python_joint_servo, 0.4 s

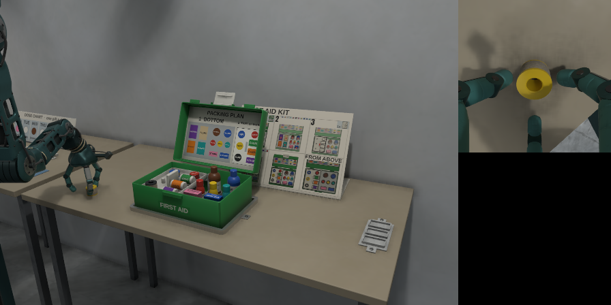R joints -88 -1 103 -17 -66 -154, 123 358 826, -1 0 -100, -45 -89 0, 65, tips 0 -37 153, 32 19 152, -42 24 153. Torso joints 745. Base. Camera 680 -907 1391, -3 94 -33, 100 3 -3
arm.servo_j([-1.530, -0.010, 1.790, -0.290, -1.144, -2.683])
arm.gripper.move(0.065)
arm.move_thumb(0.000, -0.037, 0.153)
arm.move_index(0.032, 0.019, 0.152)
arm.move_middle(-0.042, 0.024, 0.153)
torso.move(0.745)
base.move(0.000, 0.000, 0.000)

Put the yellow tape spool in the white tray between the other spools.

arm.gripper.move(0.057)
arm.move_thumb(0.000, -0.030, 0.153)
arm.move_index(0.026, 0.015, 0.153)
